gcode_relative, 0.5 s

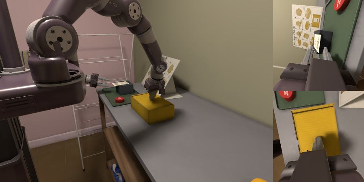R 512 -5 945, 11 41 -90, 99 -11 7, 0. L 419 434 944, 88 -39 -26, -24 10 -97, 34. Base. Camera 25 -677 1272, 47 82 -33, 86 -51 -3

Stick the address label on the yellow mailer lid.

T1 G91 G1 X0.3 Y-0.1 Z-0.2 A0.0 B0.0 C0.0 S3.1
T2 G91 G1 X36.5 Y-15.4 Z-11.4 A-2.5 B-6.2 C0.4 S33.7
